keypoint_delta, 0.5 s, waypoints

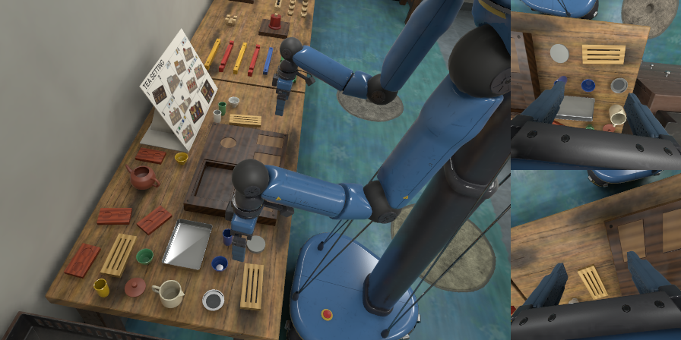R 163 832 1119, 0 100 0, -24 0 -97, 94. L 32 774 491, 0 100 0, -24 0 -97, 94. Base. Camera 985, 6 73 68, 100 -8 0

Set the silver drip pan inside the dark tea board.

R500500500 L500500500 B572470545
